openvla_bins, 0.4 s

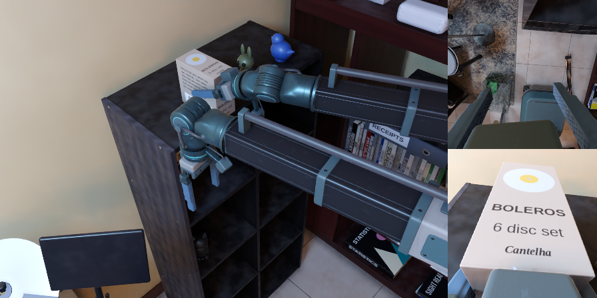R -44 -162 1110, -60 -9 79, 71 -52 48, 65. L -47 106 1025, 7 71 70, 60 -59 54, 80. Camera 1964, -7 -72 -69

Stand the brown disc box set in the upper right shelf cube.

129 119 116 140 119 137 175 128 128 128 128 128 128 255
